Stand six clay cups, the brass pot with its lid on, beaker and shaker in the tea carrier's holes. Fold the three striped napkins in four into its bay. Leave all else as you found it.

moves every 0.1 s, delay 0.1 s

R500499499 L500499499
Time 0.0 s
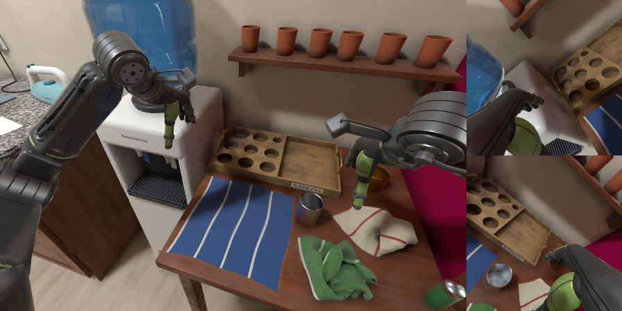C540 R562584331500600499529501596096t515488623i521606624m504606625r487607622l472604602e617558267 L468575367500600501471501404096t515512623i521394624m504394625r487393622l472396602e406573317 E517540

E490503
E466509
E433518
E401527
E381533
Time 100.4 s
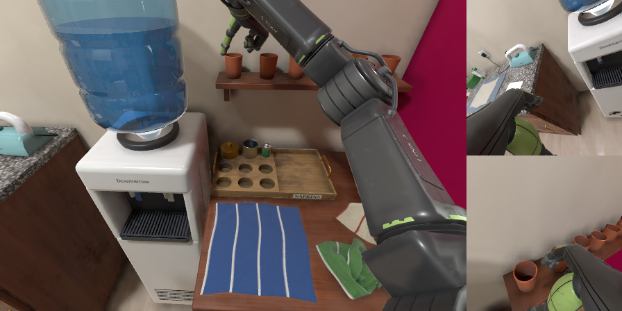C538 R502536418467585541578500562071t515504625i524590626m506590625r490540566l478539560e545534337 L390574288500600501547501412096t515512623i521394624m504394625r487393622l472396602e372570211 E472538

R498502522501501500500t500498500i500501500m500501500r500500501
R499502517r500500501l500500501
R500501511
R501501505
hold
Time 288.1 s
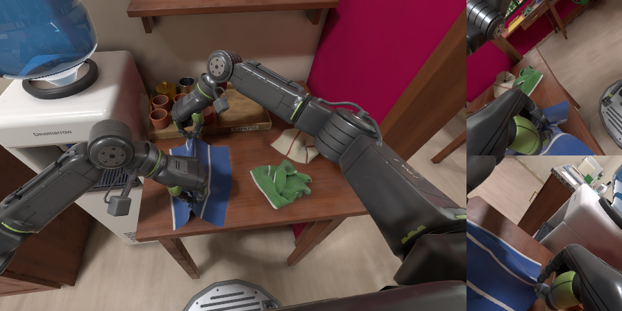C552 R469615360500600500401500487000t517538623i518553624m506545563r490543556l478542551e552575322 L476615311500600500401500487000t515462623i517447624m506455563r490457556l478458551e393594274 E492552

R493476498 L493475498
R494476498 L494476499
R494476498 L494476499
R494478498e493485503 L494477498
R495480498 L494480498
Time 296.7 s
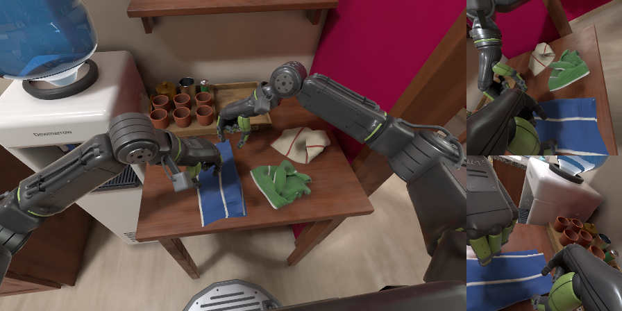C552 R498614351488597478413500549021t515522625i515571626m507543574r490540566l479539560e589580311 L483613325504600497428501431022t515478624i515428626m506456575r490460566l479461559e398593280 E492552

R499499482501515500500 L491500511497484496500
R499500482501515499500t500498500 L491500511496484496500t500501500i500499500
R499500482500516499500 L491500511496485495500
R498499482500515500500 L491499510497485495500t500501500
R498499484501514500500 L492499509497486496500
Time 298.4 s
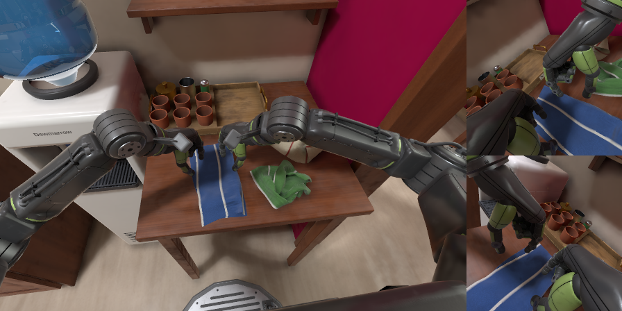C552 R497614336482597487443500582023t515520625i515573626m507543574r490540566l479539560e593584307 L477613335521597492466500406024t515480624i515427626m506456575r490460566l479461559e398596277 E492552

hold
R500503500i500501500 L501504499t500501500i500499499
R500509500500501500500t500498500i500502500 L503509499501499500500t500502500i500498499
R501517501i500502499 L505517500i500498500
R502522501500501501500i500502499 L505523500500499500500t500502500
R502525501 L505526500500499500500
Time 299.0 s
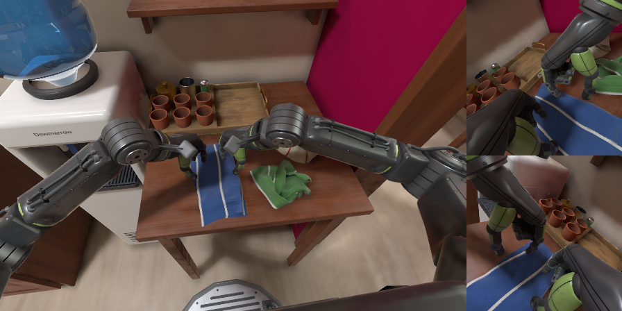C552 R497621337481597487444500583026t514518624i515575625m507543574r490540566l479539560e594587305 L478620335521597493467500406026t515482624i515424625m506456575r490460566l479461559e399599275 E492552

R501524501501501500500i500501500e502507495 L505525500
R501518500e501505497 L504519499501499500500
R501511500 L502511499
R500506499 L500506499
R499503499
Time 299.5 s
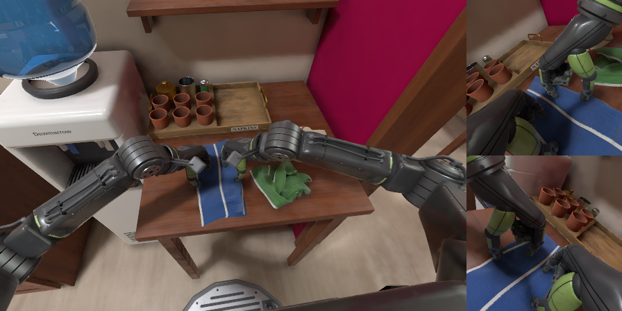C552 R498630338481597488445500583027t514518624i515576625m507543574r490540566l479539560e595590302 L480629335521597494468501405027t515482624i515424625m506456575r490460566l479461559e401603273 E492552

hold
L500500499
hold
L500499499
hold
R500500499 L500500499
R500502499 L501502499
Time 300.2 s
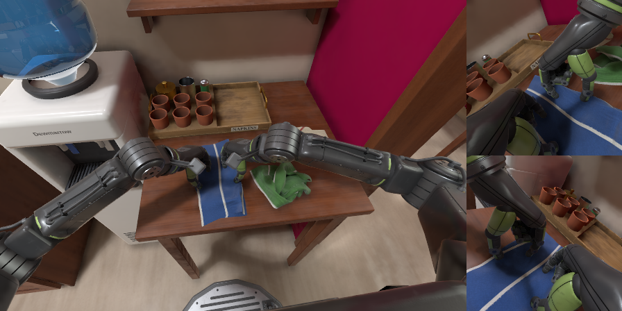C552 R498630338481597488445500583027t514518624i515576625m507543574r490540566l479539560e594590302 L480629335521597494468501405027t515482624i515424625m506456575r490460566l479461559e401603272 E492552

R500503499 L501503499
R499502499 L501502499
R499503499 L500503499
Rt501500500
Rt501500500
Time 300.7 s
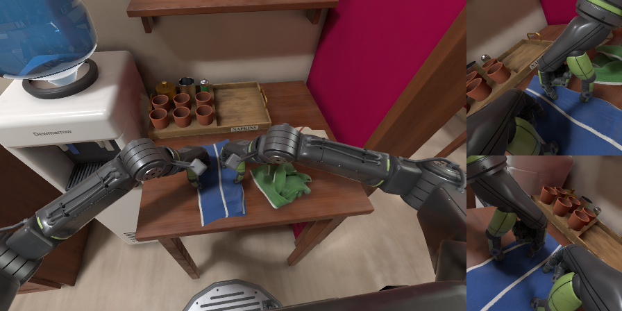C552 R497631338481597488445500583027t514517624i515576625m507543574r490540566l479539560e594591303 L480630336522597494468501405027t515483624i515425625m506456575r490460566l479461559e401603273 E492552

Li500499500
R500503498t501500500 Lt501499501
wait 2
R500503498499500500500 L500503498499500501500
hold
R500502499499500499500 L501502499499500500500
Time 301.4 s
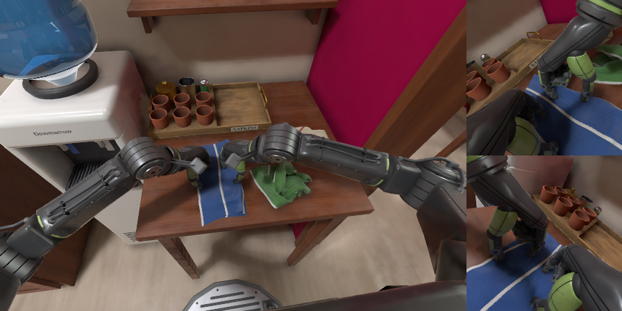C552 R497631338481597487445500583027t515517624i515576625m507543574r490540566l479539560e594590303 L480630336521598493468499405027t515482625i515424625m506456575r490460566l479461559e401603273 E492552

Rt501500500 L500502499499500500500i500501500
R500503498i500500501
hold
Li499500500
Lt500500499
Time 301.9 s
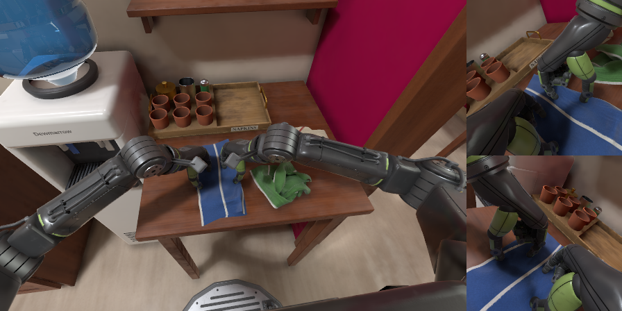C552 R497631338482597487445500583027t515517624i515575626m507543574r490540566l479539560e594590303 L480630336521598492468499405027t515482624i515424625m506456575r490460566l479461559e401603274 E492552

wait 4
R500503498499500500500i501501500 L500503498500500500500
hold
hold
Rt499500500i500502500 Lt500500501
hold
R500503498
Li501500500
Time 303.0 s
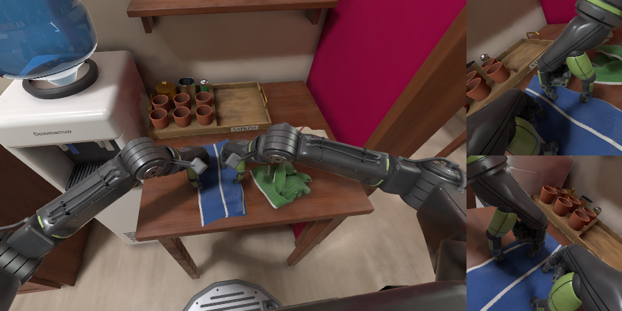C552 R497631338481597487445500583027t515517624i515576625m507543574r490540566l479539560e594591303 L480630336521597492468499405027t515482625i515424625m506456575r490460566l479461559e401603273 E492552

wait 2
Rt500512500i500489500 Lt500488500i500512500
hold
Rt500511500i500488500 Lt500491499i500509500
Rt501515496i502483495m500500499r500500499l500500499 Lt501482495i502517495m500500498r500500499l500500499
Rt503530488i505468487m500500497r500500497l501500497 L499503499t502467487i505531487m500500497r500500497l501500497
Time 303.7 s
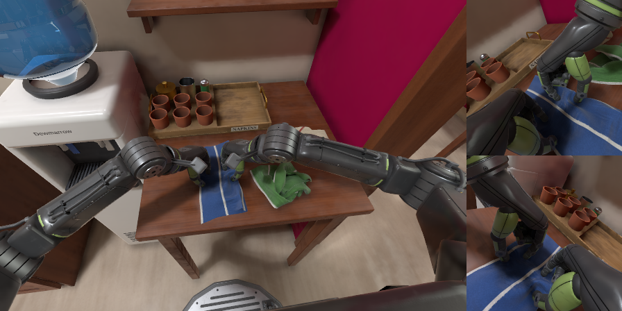C552 R497631338481597487444500583011t515529624i516566626m507543574r490540566l478539560e594591303 L480630336521597492468500405013t516472624i515433626m506456575r490460566l479461559e401603273 E492552

Rt505538481i507462479 Lt504460480i507538479m500500497
Rt503528486i505474486m500500497r500500497l501501497 Lt504470484i506527484m500500497r500500497l501499497
R501502498t503525488i505476488m500500497r500500497l501501497 L500501499t503474487i505524487m500500497r500500497
Rt502521491i504480491m500500497 L500502499t502479490i504521490m500500497r500500497l500500498
R501503499t501515494i502485494m500500497r500500497l500500498 L500502499t501485494i503516494m500500497r500500497l500500498
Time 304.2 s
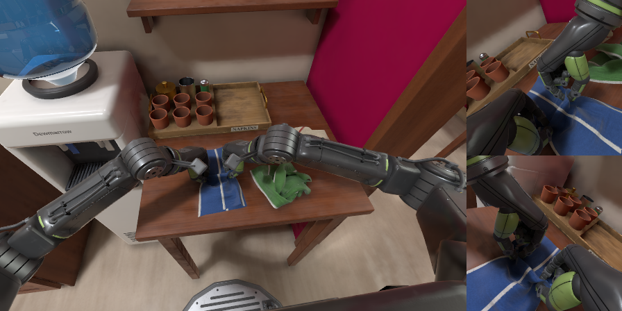C552 R497632338481597487444500583000t516540622i517554623m507543570r490540561l479540555e594591303 L480631336521597492468499405000t516459621i517445622m507456570r490460561l479460555e401603273 E492552

Rt501509497i502491497m500500497l500500498 Lt501491497i502510497m500500497r500500497l500500498
Rt500506499i501494499m500500497r500501497l500500498 L500503499t500495499i501506499m500500497l500499498
Rt500503500i501498500m500500497l500501498 Lt499497500i499503499m500500497r500499498l500499498
Rt499502500i500499500 Lt499499500i499501500m500500497
R501504499t499501500i499500500m500501499r499502500 L500503498t499501501i499500501r499499499
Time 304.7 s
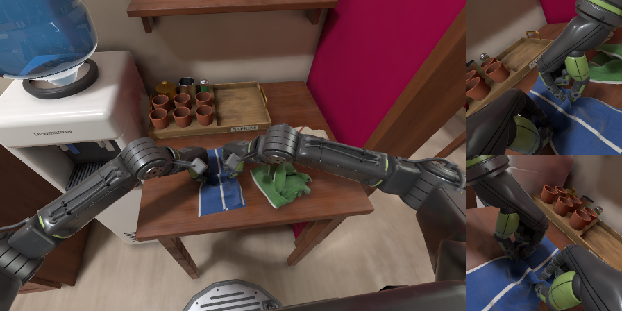C552 R497632338481597487444500583000t516539623i517554624m507544565r490541557l479540552e594591303 L480631336521597493468500405000t516460622i517444623m507456565r490459558l479459552e401603273 E492552

Rt499499501i499501501m500501501r499501501l500500501 Lt499503501i500499501m500500501r499499500l500500501
Rt499498501i499502501m500500503r500500502l500500502 Li500498501m500500503r500499502l500500502
Ri500503501m500500504r500499503l500499503 Lm500500504r500500503l501501503
Ri500502501m499500504r500499503l501499503 Lt499503501m500500504r500501503l501501503
Rt499502499i500498499r500500503 Lt499499500i500502499m500500504r500501503
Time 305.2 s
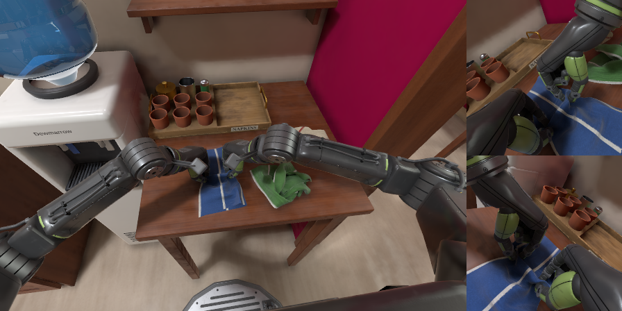C552 R497631338481597487444500583000t516539623i517555624m507544568r490541561l478540555e594591303 L480630336521597493468500405000t516460623i517444624m507456568r490459560l479460555e401603273 E492552

Rt500509497i501491497m500500501r500500501 Lt500492498i501508497m500500501r500500501
Rt501516494i503485494m500500497r500501498l500501498 Lt501486495i502514494m500500498r500499498l500499498
hold
Rm500500497r500500497 Li503515494m500500497r500500497
Ri500485493m500500497r500501497l500501498 Lm500500497r500499497l500499498
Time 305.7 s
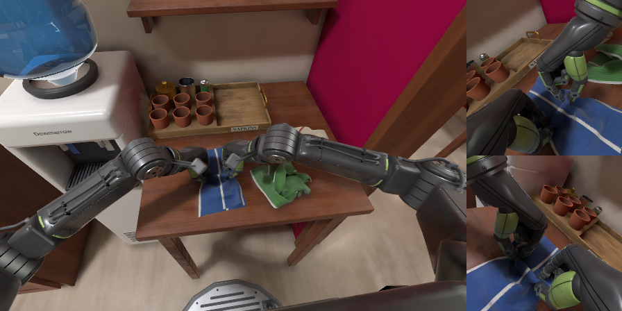C552 R497632338481597487445500583000t518539623i520553624m506544566r490542559l478541554e594591303 L480630336521597493468500405000t516459622i516445624m507456567r490459559l478459554e401603273 E492552

Rt499516494m500500497l500501498 Lt501486494m500500497
Rr500501498l500501498 Lm500500497l500499498
Rm500501498r500501498 Lm500499498r499499499
R501503499 L501502499
R501500499 L500499499r500499499
R501495499 L500494499
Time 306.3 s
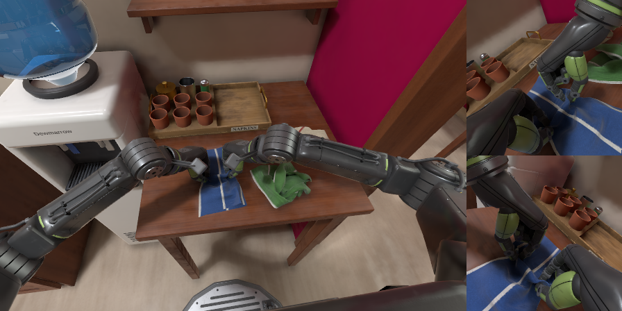C552 R497631338481597487444501583000t516539623i516554624m506545563r490543556l478542551e594591303 L480630336521598492468499405000t517459622i518445624m507455563r490457556l478458551e401603273 E492552

R501487499 L500486500
R501480500501501500500 L501479501
R502476501 L502476501501500500500
R504475502502500500500 L503475503502500500500
R505475504502500500500 L505475505503500500500
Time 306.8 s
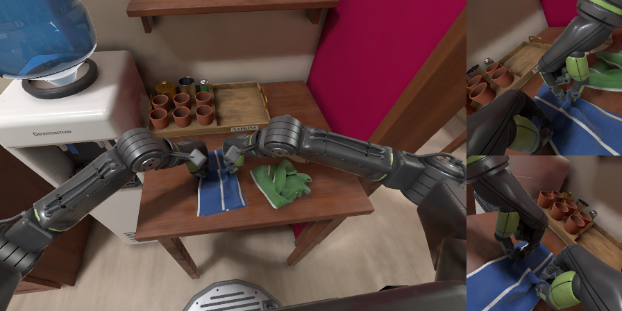C552 R498623338481597488445500584000t516540623i516553624m506545563r490543556l478542551e595587304 L481622336521598493468500405000t517459622i518445624m507455563r490457556l478458551e402600277 E492552

R506476505503501501500 L506476506503499500500
R507476506503501501500 L507477506503499499500
R508476506503500501500 L508476507504500499500
R508476506504500501500 L507476507504500500500
R508477505504500501500 L507477507504499500500
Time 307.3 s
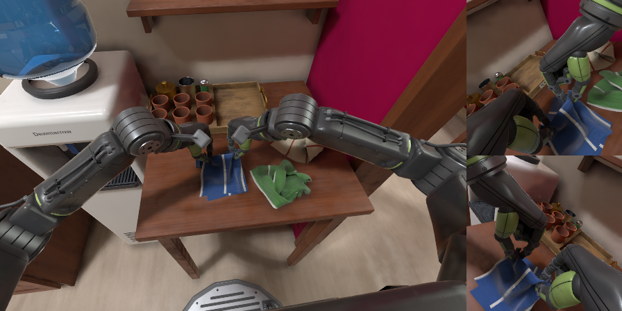C552 R502611342480598493446495584000t516540623i517553624m506545563r490543556l478542551e598581305 L484609340522598499469506405000t517459622i518445624m507455563r490457556l478458551e406596284 E492552

R508476506504501501500 L508477507504499500500
R508476507503501501500e506486501 L507477507504499500500
R507476506503501501500 L507476508504500500500
R508477506504500501500 L507477507504500500500
R508477506504500501500 L507477507503499500500t500486495
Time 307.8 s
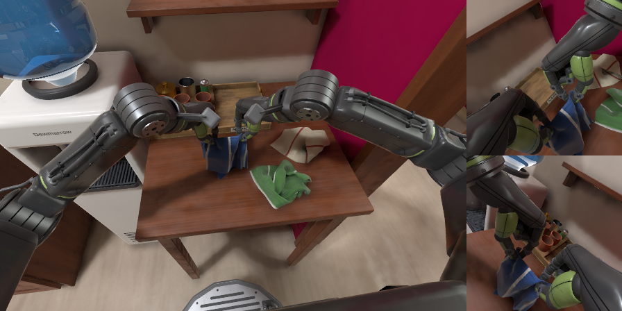C552 R506599346478598500447488584000t516540623i517553624m506545563r490543556l478542551e601575305 L488598345521597506470513405000t517459622i518445624m507455563r490457556l478458551e410591290 E492552

R507477506503501501500 L507478506503499499500
R506480505503501501500 L506480505503500499500
R504484503 L504485504503500500500i501516493
R502489501502500501500 L503489503t500486494
R501494501 L501494501501500500500
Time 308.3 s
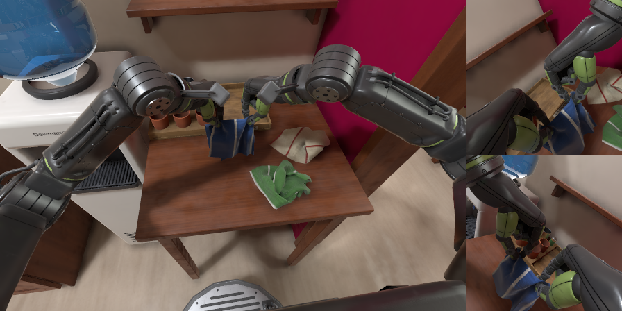C552 R509589349476597505448483584000t516540623i517553624m506545563r490543556l478542551e603572305 L492588348522597512471518406000t516459623i516444624m507455563r490457556l478458551e414587295 E492552

R500497500
hold
L499499499
hold
hold
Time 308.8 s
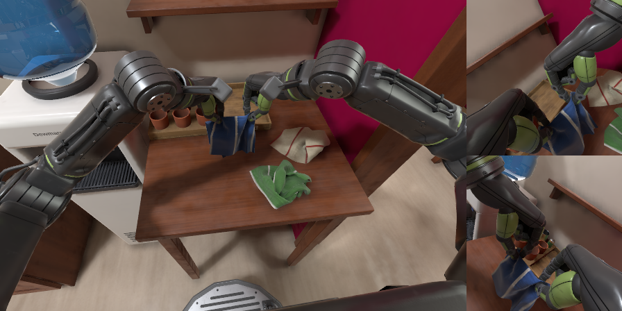C552 R509588349476597506448482584000t516540623i517553624m506545563r490543556l478542551e603572305 L492587349522597512471518406000t516459623i516444624m507455563r490457556l478458551e414587295 E492552

hold
L499499499
hold
hold
hold
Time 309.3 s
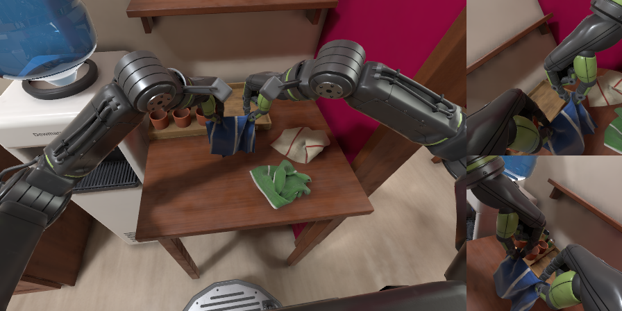C552 R509588349476597506448482584000t516540623i517553624m506545563r490543556l478542551e603572305 L492587349522597512471518406000t516459623i516444624m507455563r490457556l478458551e414587295 E492552

hold
hold
hold
R501499502501500500500 L499499502501500500500
R502499507502500500500 L500499507502500500500
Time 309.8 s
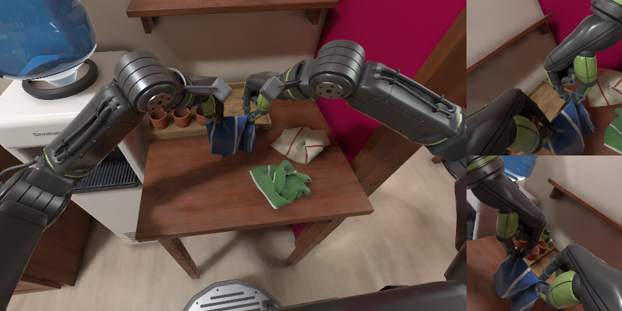C552 R509588349476597506448482584000t516540623i517553624m506545563r490543556l478542551e603572305 L492587349522597512471518406000t516459623i516444624m507455563r490457556l478458551e414587295 E492552

R503499514503500500500 L502499514504500500500
R504499520505500500500 L504499520505499501500
R505499525506500501500 L505499525506499501500
R506499528507500501500 L505499528507500501500
R506498530507500501500 L506500530507500500500
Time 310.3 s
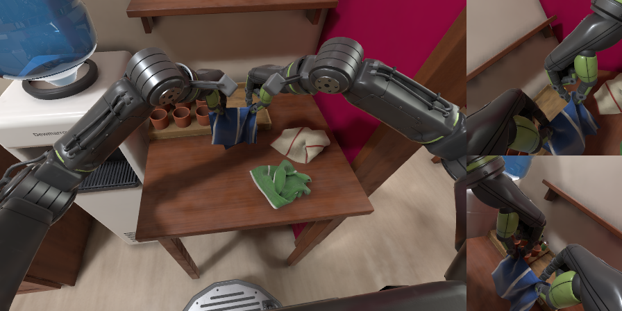C552 R512588360475596514448475582000t516540623i517553624m506545563r490543556l478542551e603573304 L494587360520596520471525408000t516459623i516444624m507455563r490457556l478458551e418586297 E492552

R506498530507500501500 L506500530507500500500e509496506
R506499530507500501500 L505499530508500501500e509495506
R506499530508500501500 L505499530508500501500e511496506
R505499530508500501500 L505500530508500500500e512497505
R505500530507500501500 L504500530508500500500
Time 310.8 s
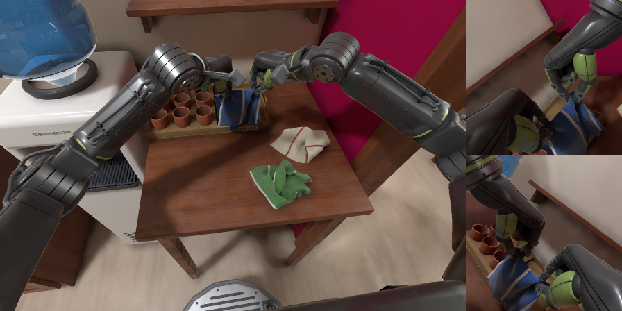C552 R515588378473593526449463578000t516540623i517553624m506545563r490543556l478542551e601574305 L497587377519593532470536412000t516459623i516444624m507455563r490457556l478458551e423583300 E492552

R503500530507500501500 L501500530508499501500
R501501530507500501500 L500502530507499501500
R499502530507500501500e488501508 L498503530507500500500
R497503530507500501500 L496504530507500500500
R496503530508500500500 L495504530507500501500
